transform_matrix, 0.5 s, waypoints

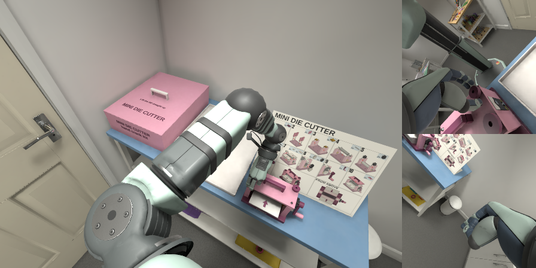R 393 -412 243, -1 0 -100, 94 35 -1, 0, tips 18 37 68, 15 38 104, 5 37 62, -9 34 56. L 471 246 127, 1 -1 -100, 92 40 0, 34, tips 12 -16 104, 20 -63 106, 5 -63 105, -9 -35 50. Base. Head 54 46. Camera 102 65 756, 40 57 -72, 81 -58 0
right matrix: -0.352 0.936 -0.006 0.393 0.936 0.352 -0.002 -0.412 0.001 -0.006 -1.000 0.243; gripper: 0.000; thumb: 0.018 0.037 0.068; index: 0.015 0.038 0.104; middle: 0.005 0.037 0.062; ring: -0.009 0.034 0.056
left matrix: -0.399 0.917 0.010 0.471 0.917 0.399 -0.012 0.246 -0.015 0.004 -1.000 0.127; gripper: 0.034; thumb: 0.012 -0.016 0.104; index: 0.020 -0.063 0.106; middle: 0.005 -0.063 0.105; ring: -0.009 -0.035 0.050
base: 0.000 0.000 0.000
head: 0.948 0.799

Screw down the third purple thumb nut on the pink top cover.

right matrix: -0.346 0.938 -0.011 0.392 0.938 0.346 0.004 -0.412 0.007 -0.009 -1.000 0.243; thumb: 0.019 0.037 0.067; index: 0.014 0.039 0.104
left matrix: -0.941 0.337 0.014 0.469 0.337 0.942 -0.009 0.247 -0.017 -0.004 -1.000 0.124; thumb: 0.013 -0.016 0.104; ring: -0.009 -0.034 0.055
head: 0.932 0.802
